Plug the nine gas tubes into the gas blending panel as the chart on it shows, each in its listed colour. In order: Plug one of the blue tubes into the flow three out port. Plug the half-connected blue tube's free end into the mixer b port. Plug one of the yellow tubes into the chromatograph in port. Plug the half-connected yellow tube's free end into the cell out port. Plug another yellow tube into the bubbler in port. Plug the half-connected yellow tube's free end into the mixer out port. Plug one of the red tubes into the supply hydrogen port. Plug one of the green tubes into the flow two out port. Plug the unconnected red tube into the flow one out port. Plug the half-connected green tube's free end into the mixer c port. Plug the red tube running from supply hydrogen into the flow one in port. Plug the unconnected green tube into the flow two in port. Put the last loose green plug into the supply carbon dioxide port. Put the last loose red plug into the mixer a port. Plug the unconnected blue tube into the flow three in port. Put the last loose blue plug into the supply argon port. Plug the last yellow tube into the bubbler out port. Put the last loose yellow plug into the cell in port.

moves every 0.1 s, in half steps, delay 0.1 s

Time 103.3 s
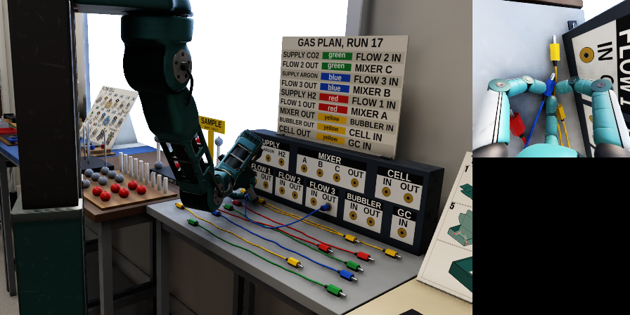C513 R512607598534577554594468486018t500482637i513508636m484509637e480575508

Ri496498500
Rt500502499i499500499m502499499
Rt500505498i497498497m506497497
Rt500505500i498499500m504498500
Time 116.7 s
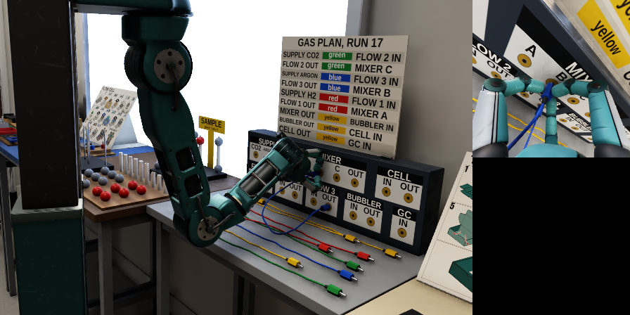C513 R557575558573529563568480430019t500479636i510506633m483510636e477585479

R496506498517504477500t500501501i507504503
R494506500518504478500
R496504498512504484500
R497502497506502492500
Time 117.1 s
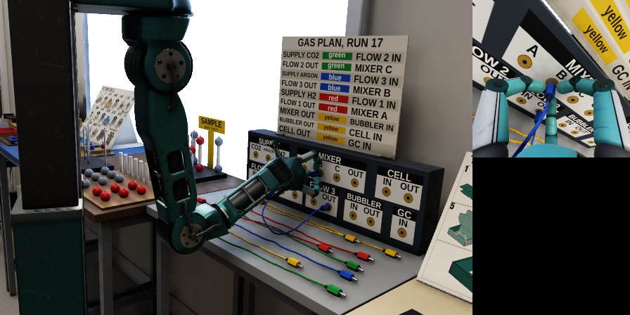C513 R556576558577510562563478425023t500480636i517510636m482510636e470587475

hold
hold
Rt500506500i496498501m504497500
hold
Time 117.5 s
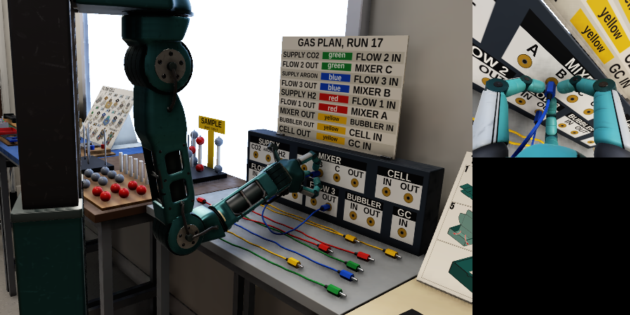C513 R556576558578509562563478425022t500481637i516509636m483510637e469587475

R500500500
Ri495497500m505497500
Rt500499500m500500499
Ri495497500
